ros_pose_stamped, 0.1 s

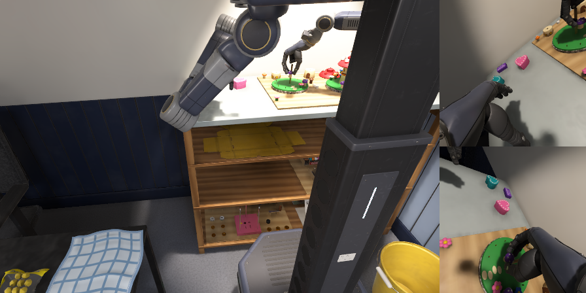R 537 -65 957, -1 -1 -100, 76 65 -1, 17, tips 15 30 124, 24 62 125, 6 62 125, -10 41 57, -22 42 51. L 407 234 975, 0 0 -100, -100 0 0, 96, tips 15 12 123, 21 -106 124, 4 -106 125, -13 -107 122, -28 -104 102. Base. Camera -532 367 1303, 83 -8 -55, -11 -99 -3
right_pose: {position: {x: 0.5368, y: -0.0646, z: 0.9568}, orientation: {x: -0.419, y: -0.908, z: 0.005, w: 0.002}}
right_gripper: {position: 0.0172}
right_thumb: {thumb_x: 0.0148, thumb_y: 0.0302, thumb_z: 0.1243}
right_index: {index_x: 0.0241, index_y: 0.0623, index_z: 0.1253}
right_middle: {middle_x: 0.0062, middle_y: 0.0625, middle_z: 0.1247}
right_ring: {ring_x: -0.0100, ring_y: 0.0411, ring_z: 0.0567}
right_little: {little_x: -0.0219, little_y: 0.0420, little_z: 0.0511}
left_pose: {position: {x: 0.4071, y: 0.2339, z: 0.9746}, orientation: {x: 0.707, y: -0.707, z: -0.001, w: 0.001}}
left_gripper: {position: 0.0960}
left_thumb: {thumb_x: 0.0150, thumb_y: 0.0120, thumb_z: 0.1231}
left_index: {index_x: 0.0211, index_y: -0.1057, index_z: 0.1242}
left_middle: {middle_x: 0.0040, middle_y: -0.1062, middle_z: 0.1253}
left_ring: {ring_x: -0.0126, ring_y: -0.1069, ring_z: 0.1215}
left_little: {little_x: -0.0282, little_y: -0.1044, little_z: 0.1022}
base: {forward: 0.0000, left: 0.0000, turn_left: 0.000}

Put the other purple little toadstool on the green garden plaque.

right_pose: {position: {x: 0.5790, y: -0.0394, z: 0.9591}, orientation: {x: -0.423, y: -0.906, z: 0.002, w: -0.002}}
right_gripper: {position: 0.0022}
right_thumb: {thumb_x: 0.0159, thumb_y: 0.0441, thumb_z: 0.1201}
right_index: {index_x: 0.0229, index_y: 0.0547, index_z: 0.1233}
right_middle: {middle_x: 0.0061, middle_y: 0.0568, middle_z: 0.1227}
right_ring: {ring_x: -0.0100, ring_y: 0.0431, ring_z: 0.0557}
right_little: {little_x: -0.0214, little_y: 0.0414, little_z: 0.0513}
left_pose: {position: {x: 0.4069, y: 0.2336, z: 0.9748}, orientation: {x: 0.707, y: -0.707, z: 0.000, w: 0.001}}
